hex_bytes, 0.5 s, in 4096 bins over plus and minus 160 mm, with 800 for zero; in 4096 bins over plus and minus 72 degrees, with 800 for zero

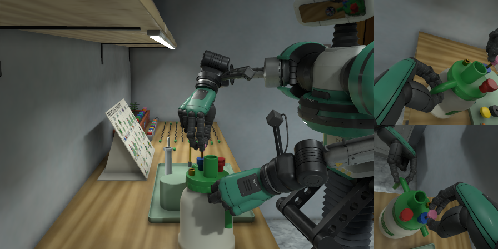R 38 214 811, 1 100 0, -49 1 -87, 15, tips 16 32 124, 24 62 125, 7 61 126, -10 43 56, -22 42 51. L 91 295 691, -8 58 81, 96 -16 21, 11, tips 15 -35 124, 23 -61 125, 7 -61 125, -10 -43 56, -22 -42 50. Base. Camera 474, 0 20 98, 100 -1 0

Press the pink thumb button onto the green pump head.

8057FC819800800800FFF800800800800800800800800800800800800800800800800800800800800800FFF800800800800800800800800800800800800800800800800800800
